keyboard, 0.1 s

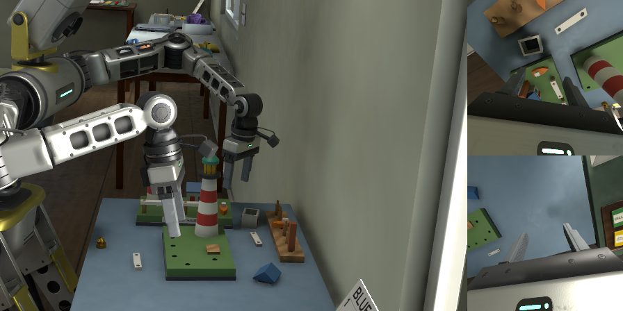R -74 481 1214, 21 98 -1, -4 0 -100, 70. L 44 594 1824, -8 100 5, -56 0 -83, 74. Base. Camera 728, 2 28 96, 100 -6 0

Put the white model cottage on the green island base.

L> d7 f12 w4 q4 j1
